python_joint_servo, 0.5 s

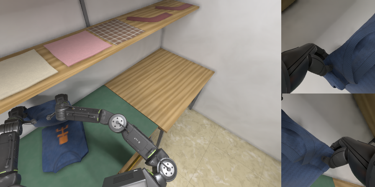R joints 107 -4 -102 42 49 -60 73, 763 13 1072, 51 -7 -85, 84 -16 52, 6, tips 20 35 102, 16 55 106, 4 51 105, -11 46 101, -23 49 92. L joints 106 23 -102 42 88 -30 15, 810 205 1074, 52 -7 -85, -84 16 -52, 7, tips 11 -34 102, 18 -54 105, 3 -52 105, -11 -50 103, -23 -49 92. Torso joints 597. Base. Camera 45 -16 1766, 49 -44 -75, -65 -76 2
right.servo_j([1.873, -0.069, -1.772, 0.740, 0.857, -1.039, 1.267])
right.gripper.move(0.006)
right.move_thumb(0.020, 0.035, 0.102)
right.move_index(0.016, 0.055, 0.106)
right.move_middle(0.004, 0.051, 0.105)
right.move_ring(-0.011, 0.046, 0.101)
right.move_little(-0.023, 0.049, 0.092)
left.servo_j([1.852, 0.408, -1.779, 0.732, 1.538, -0.521, 0.267])
left.gripper.move(0.007)
left.move_thumb(0.011, -0.034, 0.102)
left.move_index(0.018, -0.054, 0.105)
left.move_middle(0.003, -0.052, 0.105)
left.move_ring(-0.011, -0.050, 0.103)
left.move_little(-0.023, -0.049, 0.092)
torso.move(0.597)
base.move(0.000, 0.000, 0.000)

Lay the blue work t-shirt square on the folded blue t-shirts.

right.servo_j([1.809, -0.038, -1.749, 0.784, 0.613, -1.004, 1.390])
right.gripper.move(0.000)
right.move_thumb(0.016, 0.054, 0.093)
right.move_index(0.017, 0.038, 0.100)
right.move_middle(0.004, 0.045, 0.102)
right.move_ring(-0.011, 0.045, 0.101)
left.servo_j([1.815, 0.396, -1.828, 0.738, 1.384, -0.331, 0.455])
left.gripper.move(0.000)
left.move_thumb(0.015, -0.054, 0.093)
left.move_index(0.017, -0.039, 0.100)
left.move_middle(0.003, -0.045, 0.102)
left.move_ring(-0.011, -0.048, 0.102)
